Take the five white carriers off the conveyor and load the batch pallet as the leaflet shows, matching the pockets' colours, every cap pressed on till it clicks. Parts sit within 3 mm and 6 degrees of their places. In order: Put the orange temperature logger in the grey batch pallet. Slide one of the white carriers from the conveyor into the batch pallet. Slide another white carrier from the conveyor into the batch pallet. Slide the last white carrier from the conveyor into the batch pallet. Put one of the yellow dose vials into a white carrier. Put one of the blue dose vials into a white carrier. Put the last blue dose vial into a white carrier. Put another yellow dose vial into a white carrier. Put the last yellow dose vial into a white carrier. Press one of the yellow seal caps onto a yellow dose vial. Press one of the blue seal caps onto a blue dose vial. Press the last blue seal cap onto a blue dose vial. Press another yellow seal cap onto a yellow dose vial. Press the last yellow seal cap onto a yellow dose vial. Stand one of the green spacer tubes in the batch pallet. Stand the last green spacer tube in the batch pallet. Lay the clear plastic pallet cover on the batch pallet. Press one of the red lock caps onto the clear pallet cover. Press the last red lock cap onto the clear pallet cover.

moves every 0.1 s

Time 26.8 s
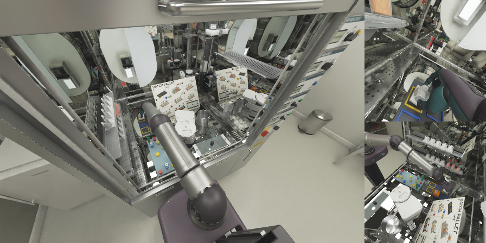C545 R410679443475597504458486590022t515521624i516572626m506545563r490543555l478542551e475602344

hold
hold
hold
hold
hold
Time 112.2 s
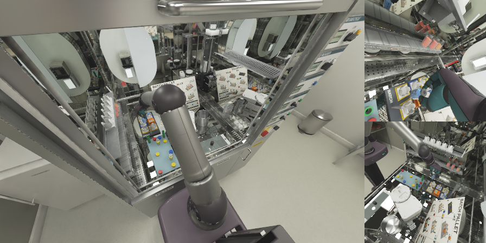C545 R428649410509599514413501549007t515531624i516561625m507545562r490543556l478542551e490555324

R464495555501509500500
R469509547501508500500
R475523538501506501500
R485536525501504501500
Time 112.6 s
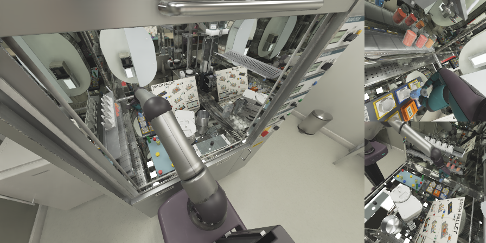C545 R418653425510599513417501556007t515531624i516561625m507545562r490543556l478542551e478570330

R492541514
R498538506
R500530502
R501519500
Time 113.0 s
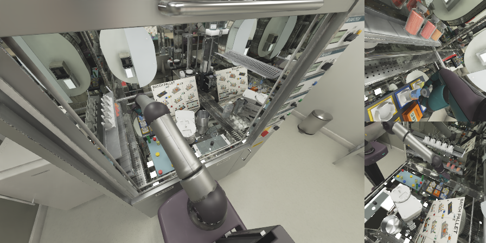C545 R416664427510599514418500557007t515531624i516561625m507545562r490543556l478542551e476579335

R502509499501500500500
hold
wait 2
R501499500
hold
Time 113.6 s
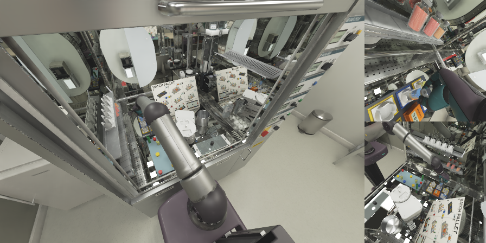C545 R416666427510598515418500557007t515531624i516561625m507545562r490543556l478542551e475580335

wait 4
R502499499
R503498499
hold
hold
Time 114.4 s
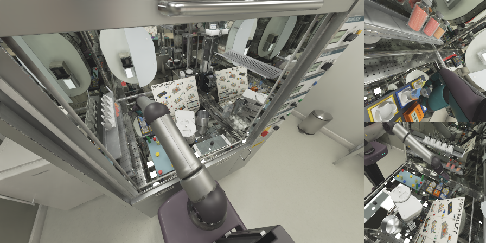C545 R416666427510598515418500557007t515531624i516561625m507545562r490543556l478542551e476580335

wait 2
R501500499
R501501499499500501500
R501503499
R502505500
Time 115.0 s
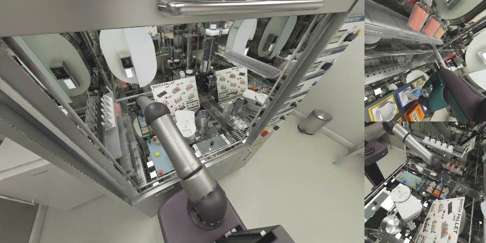C545 R416666427509599514418500557007t515531624i516561625m507545562r490543556l478542551e476580336

R502507500
R501507500
R501507499
R501507499
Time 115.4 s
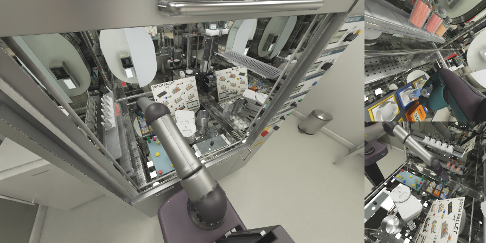C545 R416669427509599514418500557007t515531624i516561625m507545562r490543556l478542551e476581336

hold
hold
hold
hold
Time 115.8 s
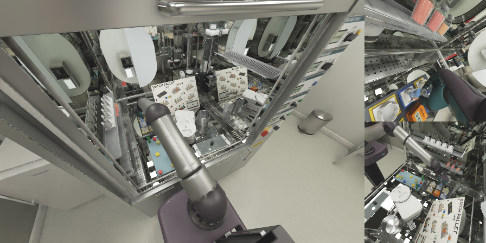C545 R416670427509599514418500557007t515531624i516561625m507545562r490543556l478542551e476582337

R501506499
R501512499
R501515499
R501514500
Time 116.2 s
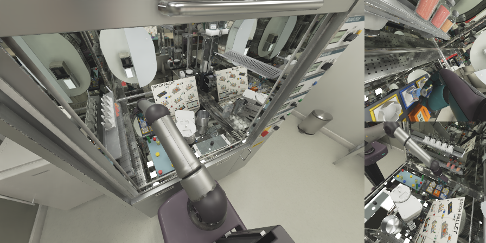C545 R416673427509599514418500557007t515531624i516561625m507545562r490543556l478542551e476583337

R502510500
R502507500
hold
hold
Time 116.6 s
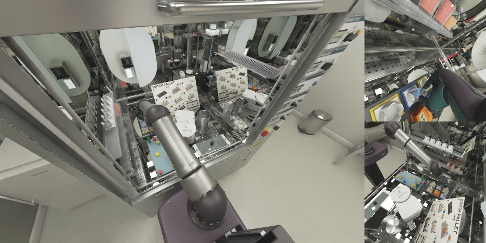C545 R416676427509599514418500557007t515531624i516561625m507545562r490543556l478542551e475585338

hold
R501499499t500506499i501494499
Rt500499500i500499500
Rt500498500i500502500
R502498499t500496500i500504500
R502492499t500490500i500511500m500500502r500499502l500499501
R504483497i499513499m500499507r500497503l501498505
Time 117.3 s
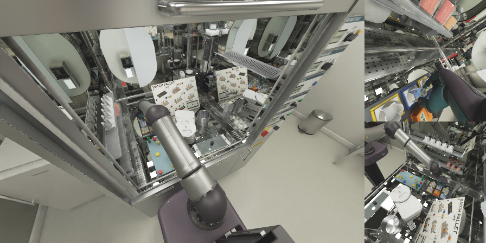C545 R416676427509599514418500557012t515527624i516564626m507545562r490543556l478542551e476585338

R511472487502499499500i499508500m500499508r500499505l500499504
R520466475504498498500t500498500m500499508r500499503l501498504
R531469460506496497500m499500505r500501505l500499504
R539477450507495496500m499500503r500499505l501499504
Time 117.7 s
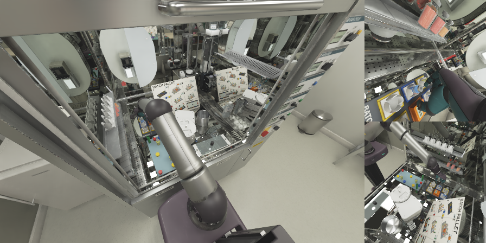C545 R420668423510598516417499556025t515519624i515575626m507544571r490541561l478539556e479572333

R545486443507494495500m500500502r500499505l500501503
R547491441508494495500r500500502l500500502
R548494439508494495500m500500501r500500501l500500501
R548495439508494494500
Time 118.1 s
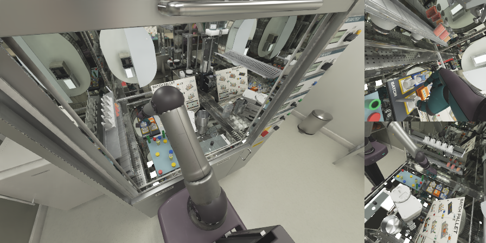C545 R435663404514595527414498550025t515519625i515575626m506543574r490541566l478539560e491555324

R548498439508494494500
R547502440508494494500
R543512446507494495500
R536522454506495496500e527494502
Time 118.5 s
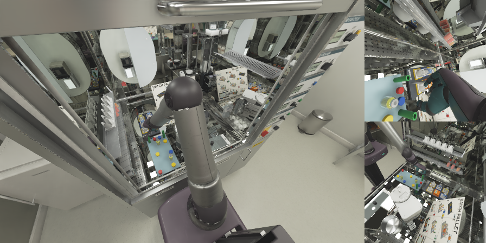C545 R448663388517592535411499545025t515519625i515575626m506543574r490540566l478539560e502545317

R525527469
R514526482
R507517492
R503509496
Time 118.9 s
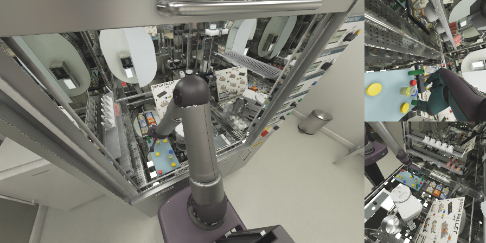C545 R455671379518590540409500542025t515519625i515575626m506543574r490540566l478539560e506547321

hold
hold
hold
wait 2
R499508499t500505500i500493500
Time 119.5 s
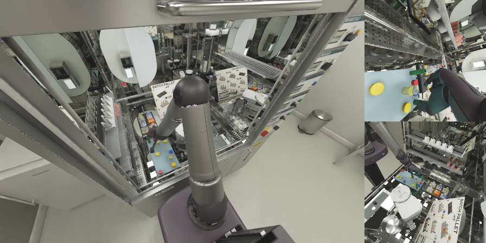C545 R456672378518590540409500542025t515519625i515575626m506543574r490540566l478539560e506547322

R498517499
R498522499t500505500i500493500
R499521499t500505500i500493500
R500515499t500504500i500493500
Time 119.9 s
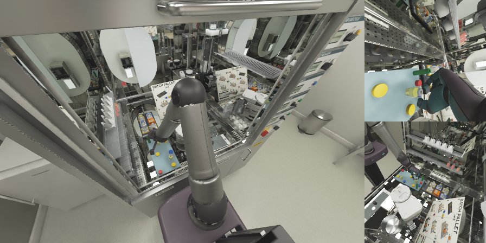C545 R455678378518590539409500542015t515525625i515567626m506543574r490540566l478539560e504551326

R501509499t500505500i501493500
Rt500505500i501493500
Rt500505500
Rt501503499i501494498
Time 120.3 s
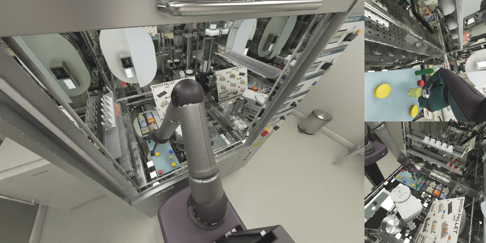C545 R455680378518590540409500542008t515529625i515562627m506543574r490540566l478539560e504553328

Rt501507498i502490496m500500498r500500498l501501498
Rt501511497i502486495m500500497r500500497
Rt501512497i502488496l501500497
R501499499m500500497r500500497l500500497
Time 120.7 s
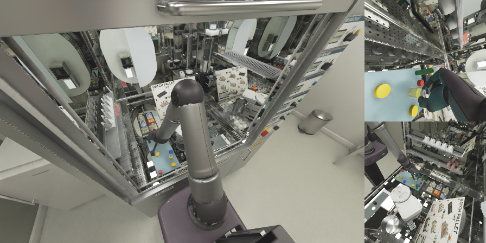C545 R455680378518590540409500542008t515529625i516560626m506544572r490540563l479540558e504553328

R501492499m500500497r500500497
R501482499m500500497r500500497l500500498
R501464500m500500497r500500497l501501498
R500448502
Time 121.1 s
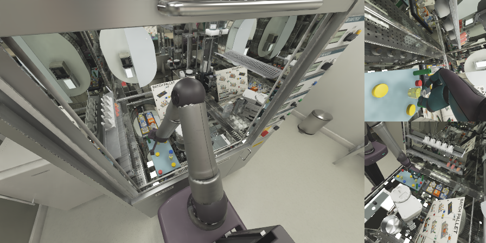C545 R455676378518590540409500542008t515529625i516560626m506544568r490540560l479540555e505550324

R494439510m500500497r500501497l500501498
R484438519
R470448532t502512496m500500497l500500498
R459461542
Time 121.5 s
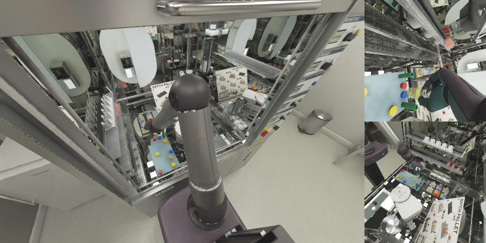C545 R451658384518590540409500542007t515529624i516560626m506544565r491541557l479541552e503542311

R452474549m500501498r499501499l500501499
R449484551
R449495550
R452507547t501511497r500502499
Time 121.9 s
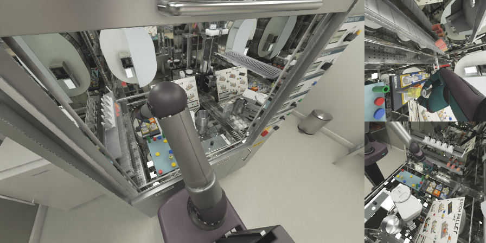C545 R435652399518590539409500542008t516529624i516560626m506545563r490542556l478542551e489548312

R462523538
R473535528
R485537517
R493532508
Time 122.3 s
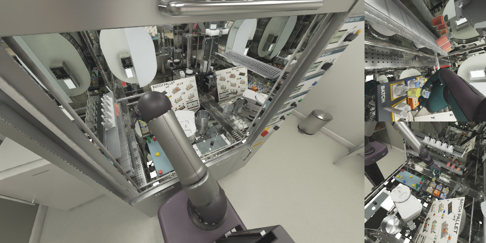C545 R425660409519590539409501542008t516529624i516560626m506545563r490543556l478542551e479559320

R498520503
R501511500
hold
hold
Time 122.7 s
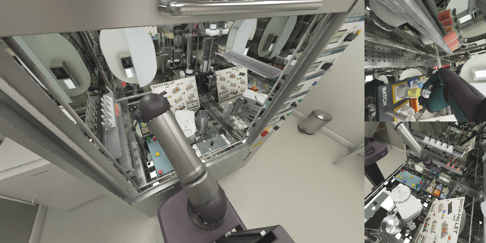C545 R424666410518590539409500542008t516529624i516560626m506545563r490543556l478542551e478562323

hold
hold
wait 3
R499499500
R498500501501500500500
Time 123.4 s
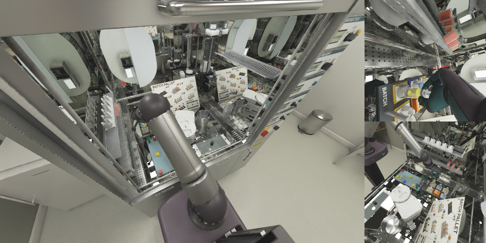C545 R424666410518590540409500542008t516529624i516560626m506545563r490543556l478542551e478562323

R498503501
R500505500
R501506500
R501507500
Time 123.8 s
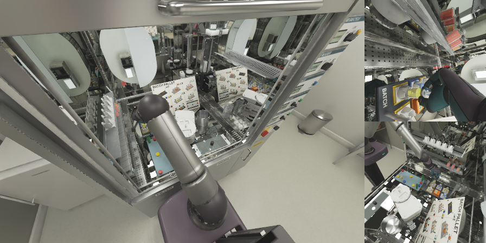C545 R423668411518590540409500542008t516529624i516560626m506545563r490543556l478542551e477563324

R501507500
R501506500t502511497i501489496
R501504499
hold
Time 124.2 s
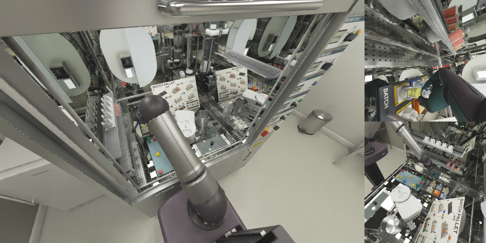C545 R423670411518590540409500542008t516529624i516560625m506545563r490543556l478542551e477565325

hold
Rt501508498i501492498
Rt501505499i501495499m500500501r500499501
Rm500499502r500499502l500499501
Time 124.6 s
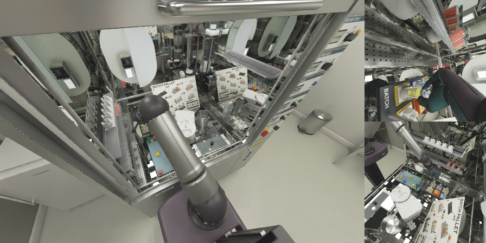C545 R423670411518590540409500542009t517529624i516560626m506545564r490543556l478542551e477565325

R502500500l501499502
R502505500t500505499m500500502r500499502
R502511500
R501514499t500506499i501493498m500500501
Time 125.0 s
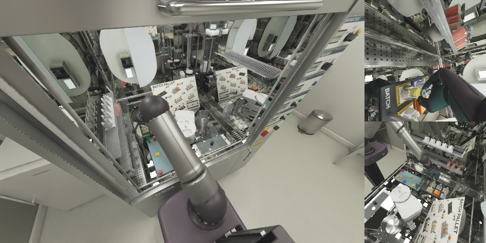C545 R423672411518590540409500542009t517529624i516560626m506544566r490542559l479541553e477565325

R501514500
R501510500
R502507499
Ri501493498m500500499r500501499
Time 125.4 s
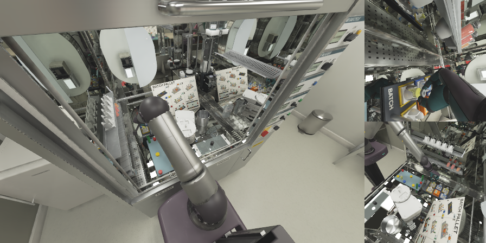C545 R423676411518590540409500542008t516529624i516560626m506544566r490542559l479541553e477568327

Rt500507498l500500499
Ri501492497
Rt500508498i501491497m500500499l500501499
R501500500r499500499
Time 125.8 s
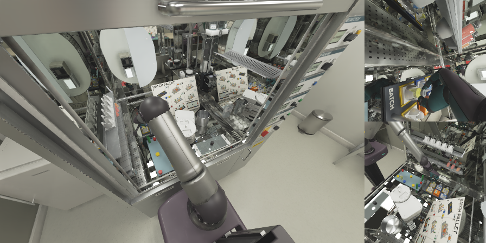C545 R423676411518590540409500542008t516529624i516560625m507544565r490542558l478541552e477568327

Rt501508498m500501498l500501499
Rt501506499i501493498r500500499
Rt500502500i500498500m500500501r501500500
R501499500t500499500i500501500m500499501l500499501
Rt500497500i500503500r500500501
R502497500t500495500i500505500
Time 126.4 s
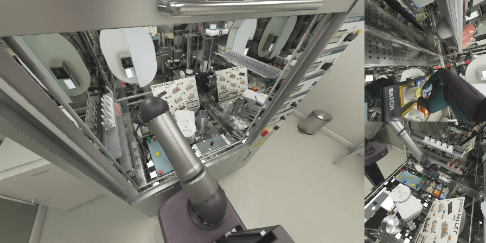C545 R423676411518590540409500542011t515527624i516562626m507544565r490542558l478541552e476568327

R502491499t500488500i499514500m500499504r500499502l500500502
R503483498t500493500i500511500m500499505
R508470492499501500500m500500504r500497504l501497503
R515460485498502501500i500502500m500500506r500497504l501498504
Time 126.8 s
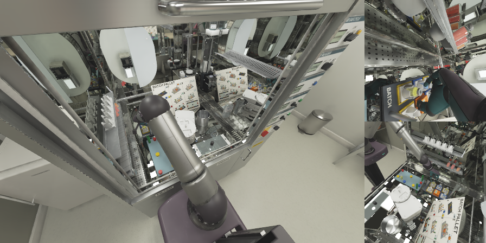C545 R424670410518590540409500543025t515519624i515574626m507543569r491540561l478539555e477565325

R527462473497504502500
R538473462496506503500r500500502
R546488453495508504500r500500502l500500502
R549499450494509504500
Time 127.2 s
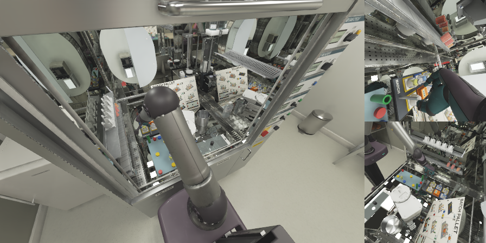C545 R435662398518592535412498548025t515519624i515574626m507543574r491539564l479539558e485553318

R550505448494508504500r500501501
R550508447494508503500r500501501
R551509447494508503500e543480492
R551509447494509504500r499501501
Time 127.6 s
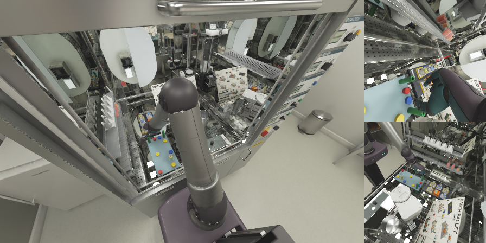C545 R450665382517595528417498556025t515519624i515574626m507543574r491540565l478539559e498545314

R551509448494509504500
R551509448494508504500
R550509447494508504500
R550509447494508504500
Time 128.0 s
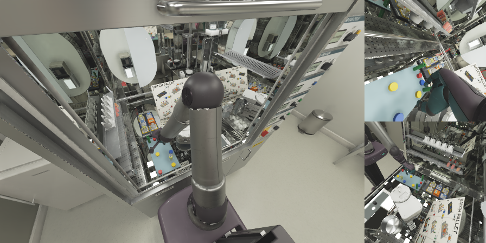C545 R464668367515597521422498563025t515519624i515574626m507543574r490540566l478539559e512541312

R548508449494508503500
R545508453494507503500
R535508463495506502500
R525508474
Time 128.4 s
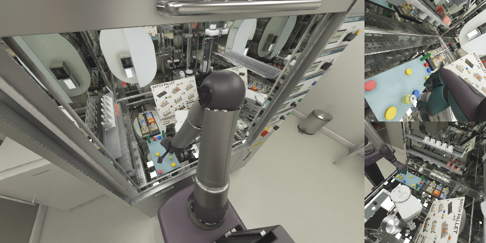C545 R478671352513598514428499569025t515519624i515574626m507543574r490540566l478539559e522538309

R514506485498502501500
hold
hold
hold
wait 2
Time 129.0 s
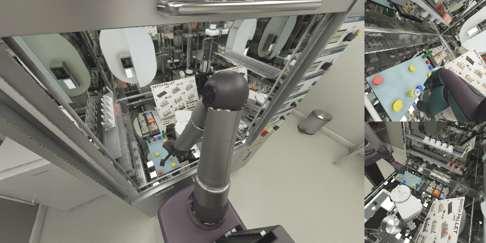C545 R481672349512598512429500570025t515519624i515574626m507543574r490540566l478539559e524539309

hold
hold
hold
R500500500
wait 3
R499508500t500505500i500494500
R498516500500501500500
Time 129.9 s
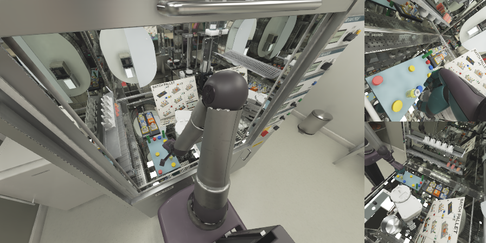C545 R481673349512598512429500570023t515520624i515573626m507543574r490540566l478539559e524539310

R498521500t500505500i500493500
R499520500t500504500i500493500
R500515500t500504500i500493500e501514523
Rt500504500i501493500e502510515
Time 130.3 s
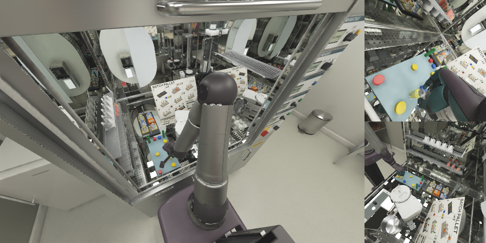C545 R480679349512598512430500571013t515526624i515564626m507543574r490540566l478539559e522544319

R500504499t500504500i501493500
Rt500504500i501493500
Rt500501500i500497499
Rt500505498i501493497
